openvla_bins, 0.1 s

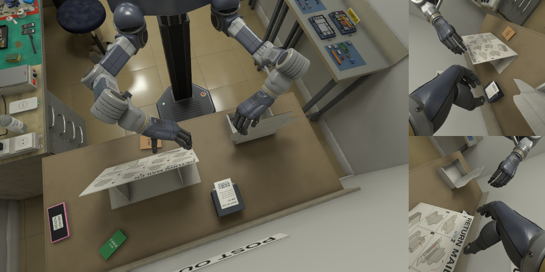R -110 33 672, 9 70 71, 96 -26 13, 95, tips 15 -8 124, 21 102 125, 4 101 126, -12 102 122, -27 98 106. L 150 -36 707, 9 70 71, 96 -25 13, 30, tips 16 -24 125, 21 -69 125, 4 -69 126, -13 -70 121, -27 -72 109. Base. Camera 983, 3 -35 -94

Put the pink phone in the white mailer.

128 128 128 128 128 128 252 128 128 128 128 128 128 128 128 128 128 128 128 128 128 128 128 128 128 128 128 128 81 128 128 128 128 128 128 128 128 128 128 128 128 128 128 128 138 104 128
